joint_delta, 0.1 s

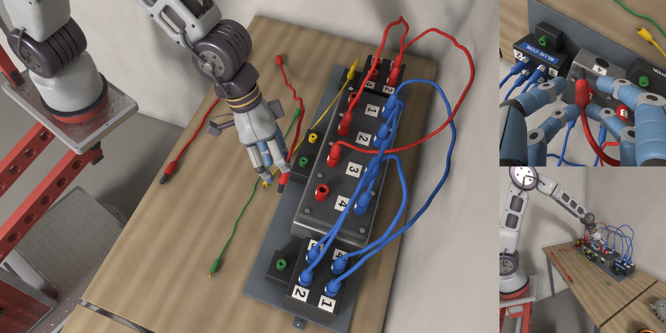R joints 80 18 110 -9 24 -116, 384 -606 198, 2 -49 -87, 73 60 -32, 33, tips 18 -25 146, 18 24 146, -18 10 144, -18 -10 144. Torso joints 361. Base. Camera 30 -827 852, 41 34 -85, 64 -77 1

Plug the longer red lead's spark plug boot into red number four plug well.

R502518454579520523501t500500500i500501500m500482491r500519490 B500500500
